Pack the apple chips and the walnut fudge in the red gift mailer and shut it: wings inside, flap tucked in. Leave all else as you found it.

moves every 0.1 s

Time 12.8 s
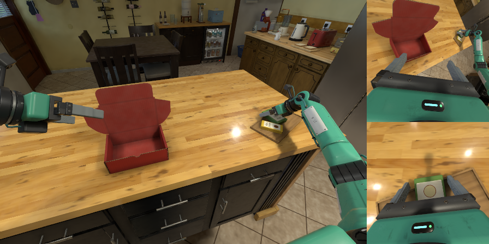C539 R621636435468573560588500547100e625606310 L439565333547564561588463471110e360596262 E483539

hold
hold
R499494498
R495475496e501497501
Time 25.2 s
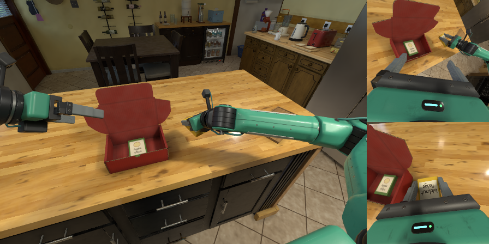C539 R505611385454557568583500556054e623579324 L439565333547564561588463471110e360596263 E483539

R448498490500507500500e445513535
R449499490499507500500
R449500490499507500500
R449500490499508500500
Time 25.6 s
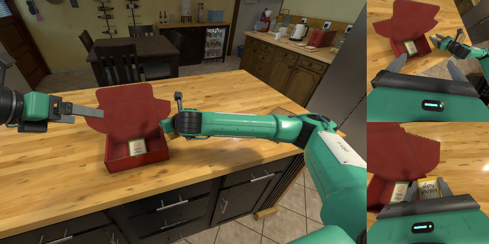C539 R483611381462558572589501546054e599585338 L439565333547564561588463471110e360596263 E483539

R449500490499508499500e435508520
R449501489500508499500e434506515
R450502489500508500500e434507509
R450502489499509500500e434502506
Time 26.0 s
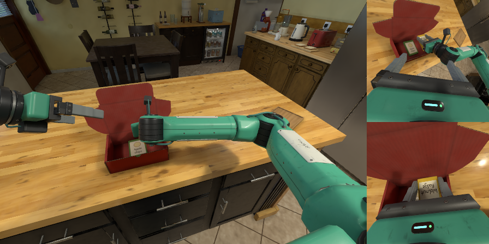C539 R460612378472559576594500535054e571588345 L439565333547564561588463471110e360596263 E483539

R454502489499508500500e439488505
R472500493500505500500e463486503
R492498497
hold
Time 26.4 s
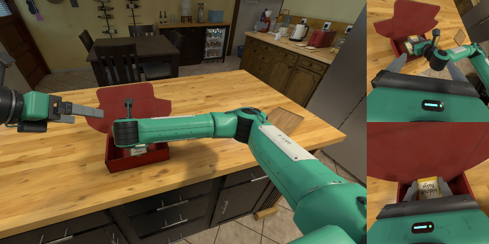C539 R450612376477559577596500528054e555584346 L439565333547564561588463471110e361596263 E483539

hold
hold
hold
R501500499
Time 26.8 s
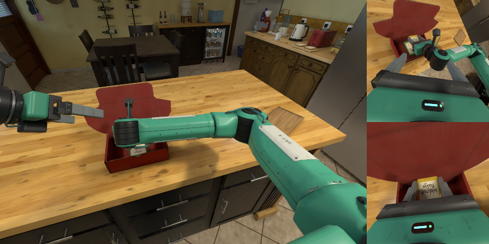C539 R450612376477559577596500529054e555584346 L439565333547564561588463471110e361596263 E483539

R502500500
hold
hold
hold
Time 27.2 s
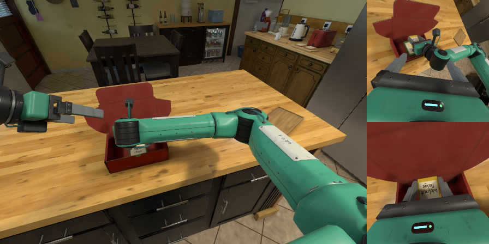C539 R450613376477559577596500529054e555584346 L439565333547564561588463471110e360596263 E483539

R500515503498500499500
R498531507496500499500
R498536508496500499500
R499532506e497506498
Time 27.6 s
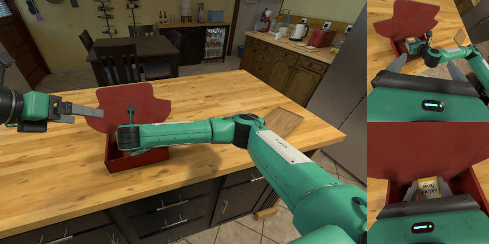C539 R449626379478563574596500528054e554589345 L439565333547564561588463471110e360596263 E483539

R500525503499500500500e498496501
R501516501500500500517e498496501
R502508499
hold
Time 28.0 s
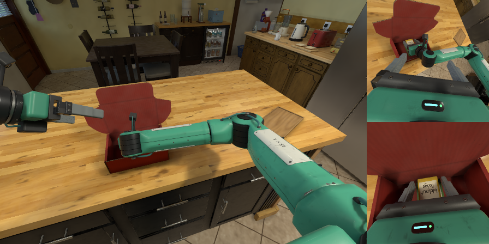C539 R449632380478563574596500528071e553589345 L439565333547564561588463471110e360596263 E483539

hold
R501496497
R504479487501497501500
R508461477502494501500
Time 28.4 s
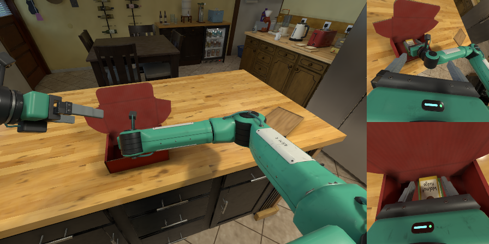C539 R450626376476563574595500531071e555587345 L439565333547564561588463471110e361596262 E483539

R514454475503491501497
R519456479503488501500
R526464489502485502495e546479502
R532475498502482501491e559480498
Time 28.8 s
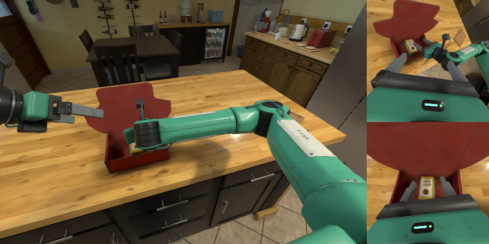C539 R459610369460559570587500549059e569579347 L439565333547564561588463470110e361596263 E483539

R535483505502481501500
R536487508501481501495 L500500501501501500490
R536488509500481501500 L491505511503507501500
R535488508501481500496e557483480 L481512521506514503481
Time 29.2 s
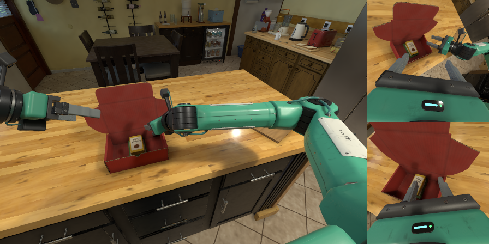C539 R474604373441558557570500572050e596573342 L436567336551563559586465463090e360597261 E483539

R533489509501481500500e549480479 L475515526507517503500
R531489510500481500496e543479479 L474515526507517503490
R530489511500481501500e534477481 L476515526508517503500
R528488513500481501500e526478483 L477515526508517503490e504507502
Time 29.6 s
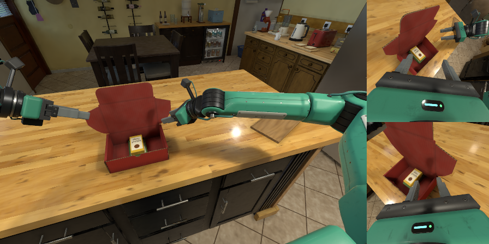C539 R487600377427557538547500588046e615563332 L425573348563559551574474438070e360602258 E483539

R524487515500482500500e517485488 L476514525507516503500e507504508
R520487516500482499496 L476514524507516503490e510503512
R516488517500481499500 L477515524508516503500
R513486519500481500500 L476515525508517504490
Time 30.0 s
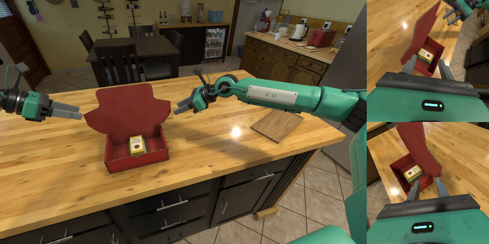C539 R496595386420557517521500598042e620561329 L415581360572557540557485419050e364604262 E483539

R509487518500481500500 L476515525508517504500
R506488518500481500500 L475514526508517504490
R500491517500481500500 L474515525507516504500
R495492516500481500497 L476514523507516503500
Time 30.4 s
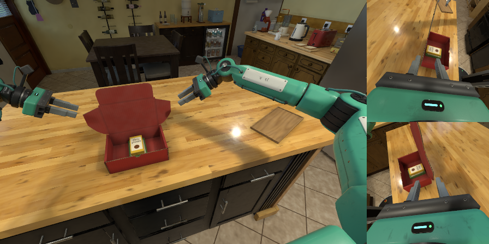C539 R497590394418557494493500600042e613565333 L403588371578557526534497406040e368599272 E483539

R489495514500481499500 L485509514505510502500
R485497512501482499500 L495503504
R489498506501488500500
R496498500
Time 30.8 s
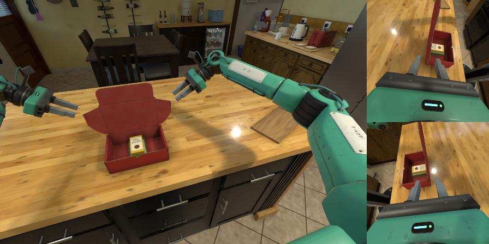C539 R493589399421557476471500596039e598567341 L401590373579557523529500404040e371596276 E483539

hold
R501499499
hold
hold
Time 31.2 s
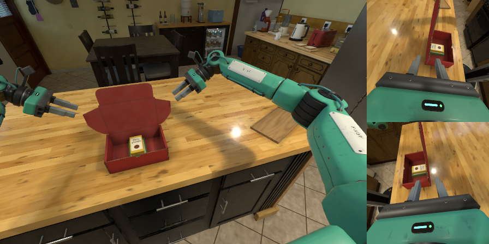C539 R493589399421557477472500596039e597567341 L401589374579557524529500404040e371596276 E483539

hold
hold
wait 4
L501498498
hold
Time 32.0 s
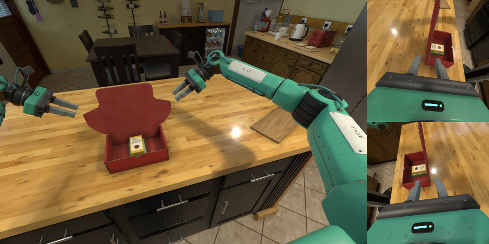C539 R493589399421557477472500596039e598567341 L401589373579557524529500404040e371596276 E483539

hold
hold
R487507495500500500497 L513508502500500500497
R474515491 L526517505
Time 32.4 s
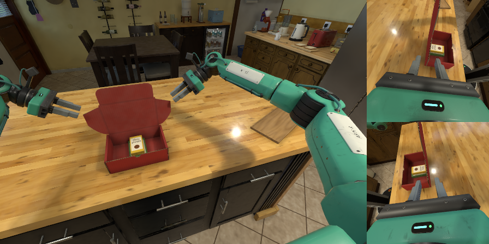C539 R489591398421557477472500596036e596567342 L405592374579557524529500404037e371597276 E483539

R469519490500499500497 L531522506500500500497
R472518491 L528520505500500500497
R483510493500500500497 L518512503500500500497
R494502496 L506503500501500500497
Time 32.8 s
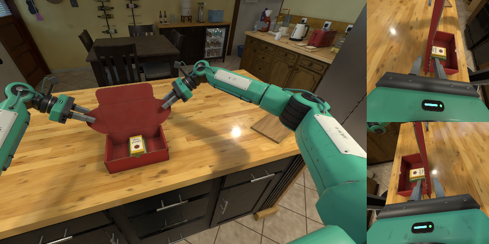C539 R479598395422557476471500596030e591571343 L415599376578557523529500404031e375602277 E483539

L501498498501500500497
R501499498500500500497 L501498498500499500497
L500499499500499500497
R501500499500500500497 L500499499500500500497
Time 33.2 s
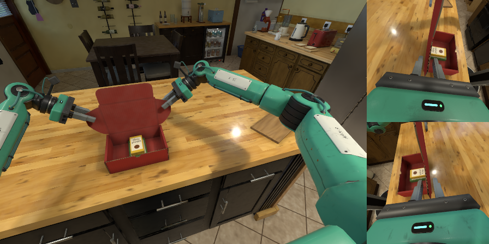C539 R479598395422557476471500596024e590571344 L415599377578557524530500404025e375603277 E483539

L500499499500500500497
R500499499500500500497 L500499499500500500497
L500499498500500500497
R500498499500500500497 L501499498500500500497
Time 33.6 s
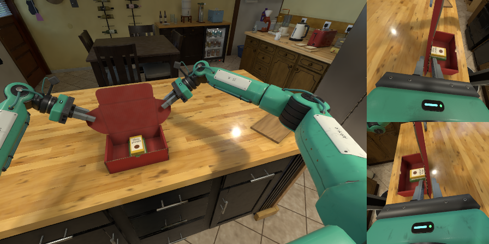C539 R479598395422557476471500596018e590571344 L415599376578557524530500404019e375603277 E483539

L501499499500500500497
R501499498500500500497 L500499499500500500497
L500499499500500500497
R500499499500500500497 L500499498500500500497
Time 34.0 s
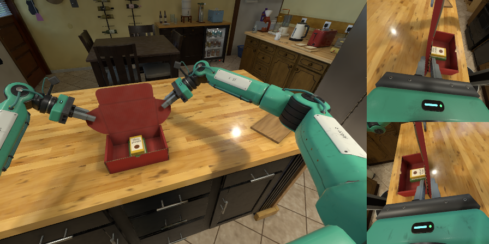C539 R479598395422557476471500596012e590571343 L414599376578557524530500404013e375603277 E483539

R500499499 L501499498500500500497
R500499499501500500497 L500499499500500500497
L500499499500500500497
R501499498500500500497
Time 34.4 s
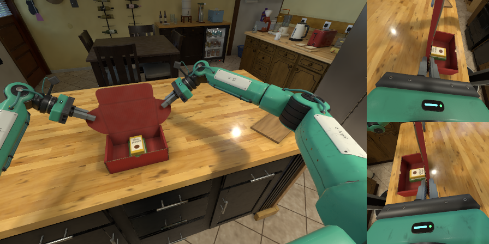C539 R479598395422557476471500596003e590571343 L415599376578557524529500404007e375603277 E483539

L501499499501500500497
hold
R500499499 L500499499500500500500
R500499499500501500497 L500499498500499500500
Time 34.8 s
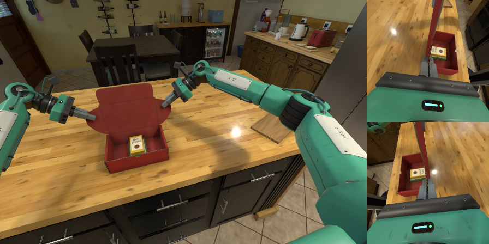C539 R479598395422557476471500596002e590571344 L414599377578557524530500404002e375603277 E483539

R500499497500508500500 L501499497500492500500e499509493
R501499495501515500500 L502499495500485500500
R501498493501518500506e523492492 L503499493500481500500
R501498494501519500500e520488493 L503499494500481500500
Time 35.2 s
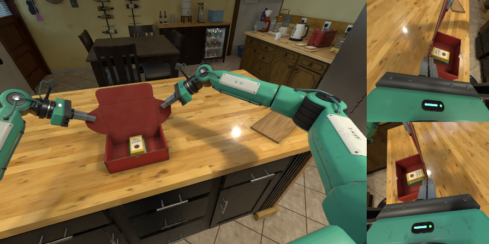C539 R480598393418557494493500600002e598569341 L415599375571557542550501414002e372608270 E483539

R500498494501519500500e518485493 L503498495499481500500
R500499495500519500500 L503499495499481500500
R499499495500519499500 L504499495500481500500
R499498494501519499500 L504499495500481500500
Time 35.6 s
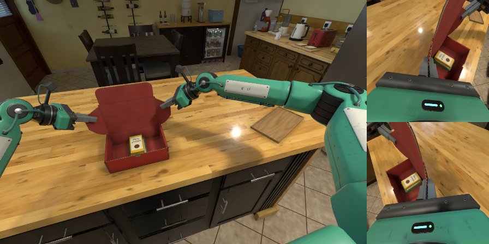C539 R480597391420557518522500598002e605560338 L416598373556557560573501432002e368612262 E483539

R498499494501519499500 L505499496499481500500
R498499494500519499500e496474500 L505499496499481500500
R497499494500519499506e494487502 L505500497499481500500
R497500494500519500500 L505500497499482500500e508508502
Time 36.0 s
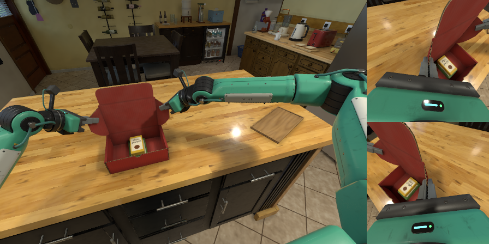C539 R479598389429557540549500587002e606551337 L418598372536557574590500456002e368615258 E483539

R496500495500518500500 L506500498499482500500
R496499496500518500500 L506500498499481500500
R495499495501519499500 L507499498500482500500
R495499494501519499500 L507500497500482500500
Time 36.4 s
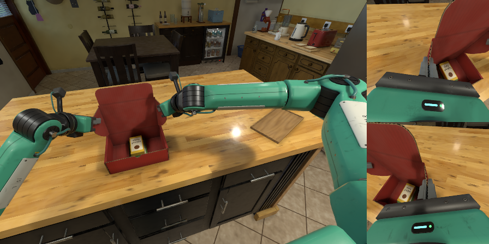C539 R478598387444557560573500569002e601555340 L420598371513557581599501484002e372618260 E483539

R495500493501518499500e477503510 L507501496499482500500
R496501493500518499500 L508502496499483501500
R496501492500518499500 L509502495499483501500
R496502490500518499500 L510504494499482500500e515500516
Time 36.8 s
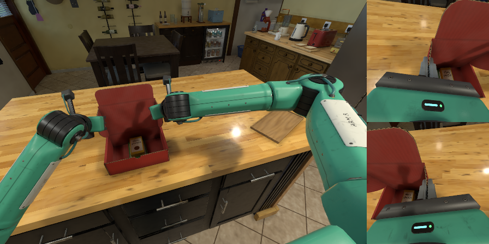C539 R477598385463557574589499545002e591556344 L422599369489556582599501513002e379621266 E483539

R496504488500518500500 L511505493499483499500e500484516
R496506487499517501500 L512507492499484498500e483464517
R496510485498514502500 L511511489499486497500e479459515
R497513483498510503506 L511514486500490496500e481464509
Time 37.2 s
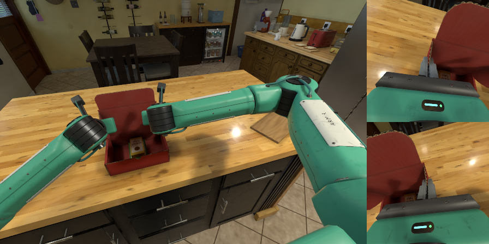C539 R477600380482554582598502520003e579558347 L425601366469554578593499538003e375609273 E483539

R499518480499504504500 L511519483501496496506e480469500
R501523480500499503500 L511523482502502496500e476465494
R501526481501496503500 L510526484502504497500e474454495
R500528484501496503500 L510528486502505498500e479437503
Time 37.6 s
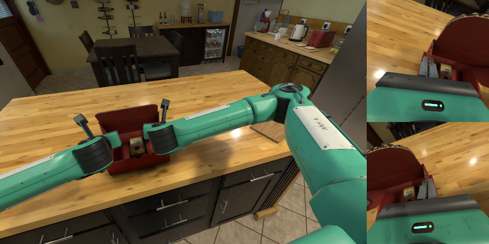C539 R478608373480550585598508518003e578565348 L428609359468549581591494540003e365593273 E483539

R499527489501496502500 L509527490501505498500e486426510
R498525492501495501506e501511499 L507525493501505498500e499422517
R498521493501496500506e498499501 L504521495500504498506e509427519
R497512496e496495501 L502512497e508454510
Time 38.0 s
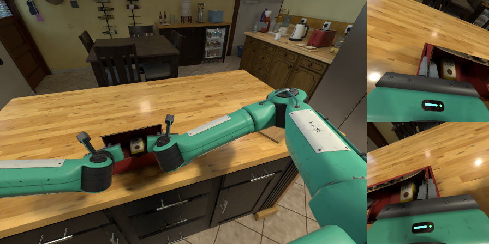C539 R479616369476545586597511522004e578569347 L430617355471545584592490537003e364562279 E483539

R497505498e498497501
R497502499 L501502499
hold
hold
hold
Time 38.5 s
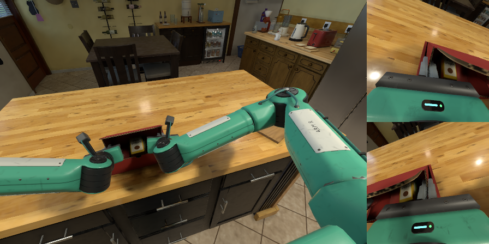C539 R479617369476546585597510522004e578568347 L430618355471546584592490537003e365558280 E483539

R498501499499499499518
hold
L501501500499502500500
hold
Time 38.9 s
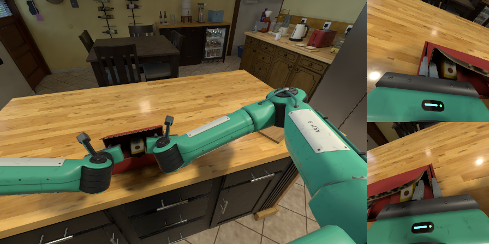C539 R478617368475547585597510523022e578568347 L430618355472546584593490536003e365558280 E483539

R502496495
R507488479
R512482469498499502500e509493499
R513485475492497506503
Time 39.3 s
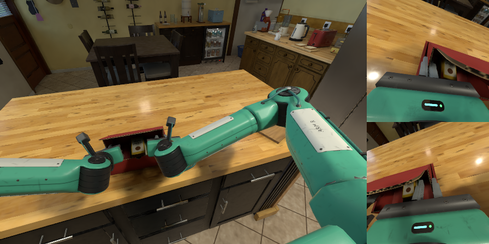C539 R481613361474548584597511523022e580567347 L431618355474547584593490535002e365558279 E483539

R513490486487496509504
R512494493486496510500 L499500500
R511496497486496511500
R510497498485496511500
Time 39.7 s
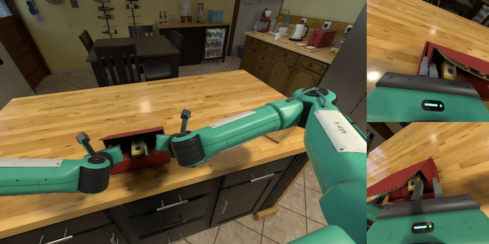C539 R486610357462559571592530524026e595566343 L430618355474547584593490534002e364558279 E483539

R510497498485495510504e536498484
R511496498486495510500e536495483
R510496498486496511500
R509496498486496511500
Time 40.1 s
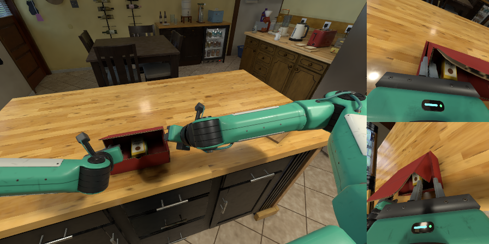C539 R490609356448565555584550521030e611565335 L430618355474547584593490534002e364558279 E483539

R508496498485495510503
R507496497485495510500
R505495498486496511500
R504495498486496511500
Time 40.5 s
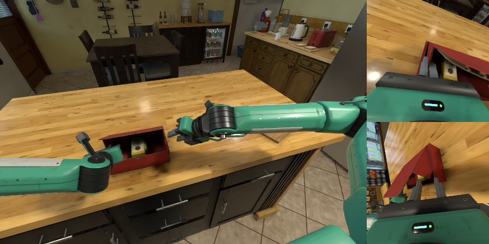C539 R493607356434566536573567513033e621565328 L430618355474547584593490534002e364558279 E483539

R503494498486495510500e512496490
R501494498485495510500e510495492 Le501501501
R500494498485496511503
R499495498485496511500
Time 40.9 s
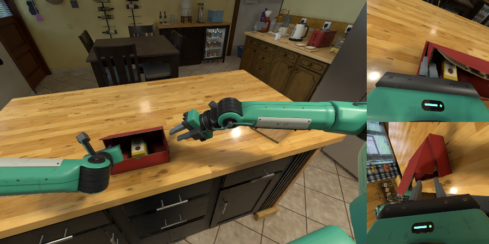C539 R494605356422560518561579501034e626564324 L430618355474547584593490535002e364558279 E483539

R498494498486496511503
R497492499486496511500
R497492499485495511500
R496493498485495511500
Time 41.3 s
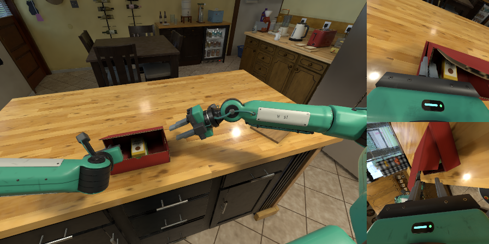C539 R493602356412548501547587486037e628570322 L430618355474547584593490535002e364558279 E483539

R495493498486496510500
R495492499486496511500
R495492499485495511500
R495492499485495511500
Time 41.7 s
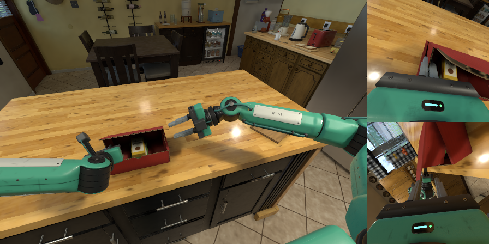C539 R491599356406532486535589469037e626579322 L430618355474547584593490535002e364558279 E483539

R495491500486496511503
R496491500486496511500
R496492500486496510500
R496492500485496510500
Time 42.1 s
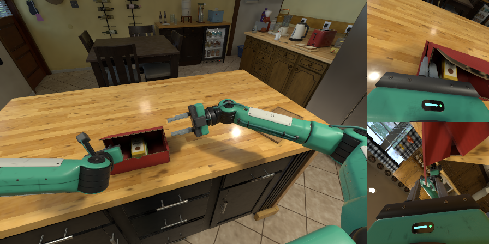C539 R489596356404512475523585452040e622588323 L430618355474547584593490535002e364558279 E483539

R497492500487496510500
R499495500493498506500
hold
hold
